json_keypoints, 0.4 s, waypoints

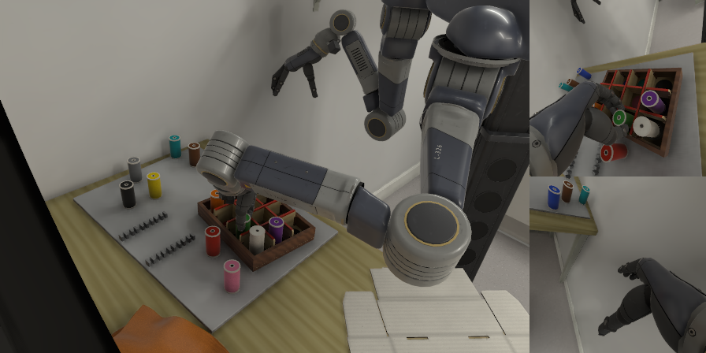R 324 -315 112, 0 0 -100, 100 0 0, 96, tips 15 -12 123, 21 106 124, 4 106 125, -13 107 122, -28 104 102. L 431 224 73, 1 1 -100, 9 100 1, 23, tips 15 -27 124, 24 -64 125, 6 -65 125, -10 -42 56, -22 -42 51. Base. Camera 384 872 627, 1 -82 -57, -100 -5 5
{"right": {"points": [324.7, -315.4, 231.9, 266.4, -315.4, 112.0, 382.4, -315.4, 111.7], "thumb": [14.9, -12.0, 123.1], "index": [21.1, 105.6, 124.2], "middle": [3.9, 106.3, 125.3], "ring": [-12.6, 106.7, 121.6], "little": [-28.2, 104.3, 102.2]}, "left": {"points": [429.7, 223.3, 192.6, 432.8, 245.4, 72.7, 429.1, 202.6, 72.4], "thumb": [15.5, -26.6, 124.2], "index": [23.9, -64.4, 125.3], "middle": [6.5, -64.6, 125.4], "ring": [-10.4, -42.2, 56.2], "little": [-22.1, -42.1, 50.8]}, "base": [0.0, 0.0, 0.000]}

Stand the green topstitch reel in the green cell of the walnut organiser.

{"right": {"points": [324.4, -315.4, 231.9, 266.3, -315.3, 112.0, 382.3, -315.4, 111.8]}, "left": {"points": [431.2, 224.8, 200.9, 433.6, 254.7, 80.8, 428.3, 194.1, 81.0], "thumb": [15.4, -17.9, 124.4], "index": [24.0, -74.3, 125.4], "middle": [6.5, -75.2, 125.6], "ring": [-9.9, -40.2, 58.7], "little": [-21.6, -40.6, 53.8]}, "base": [0.3, -0.2, 0.000]}
